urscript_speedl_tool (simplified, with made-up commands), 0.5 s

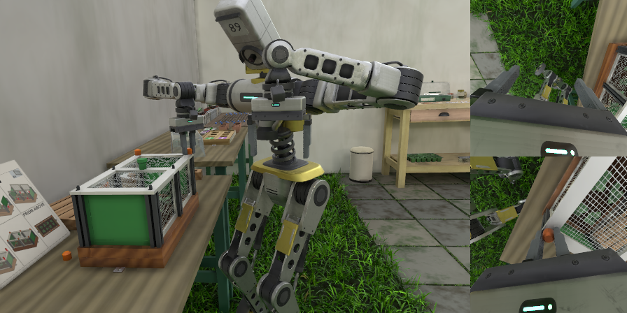R -176 242 1129, 0 100 -1, -78 -1 -63, 21. L 92 166 722, 0 100 0, -93 0 36, 110. Base. Camera 457, -1 23 97, 100 5 0

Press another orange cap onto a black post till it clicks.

right: speedl(in_tool([0.001, -0.002, -0.026, 0.01, 0.00, 0.00]), a=5)
right: rq_move(158)
left: speedl(in_tool([0.000, 0.000, 0.000, 0.00, 0.00, 0.00]), a=5)
left: rq_move(0)
set_base([0.000, 0.000, 0.000])
